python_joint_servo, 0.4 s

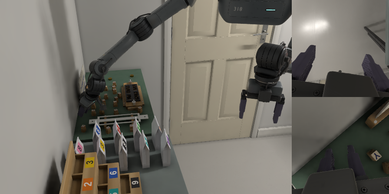R joints 25 53 -34 37 -39 -42 137, 379 -764 59, -6 -52 -85, -99 11 0, 29. L joints 34 -14 -17 78 -4 -115 25, 565 29 291, 0 0 -100, 0 -100 0, 94. Torso joints 669. Base. Camera 1365 -96 773, -83 -27 -48, -30 95 -2
right.servo_j([0.438, 0.930, -0.591, 0.649, -0.686, -0.730, 2.387])
right.gripper.move(0.029)
left.servo_j([0.596, -0.241, -0.294, 1.362, -0.063, -2.000, 0.434])
left.gripper.move(0.094)
torso.move(0.669)
base.move(0.000, 0.000, 0.000)

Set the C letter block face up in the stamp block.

right.servo_j([0.497, 0.888, -0.621, 0.619, -0.650, -0.736, 2.307])
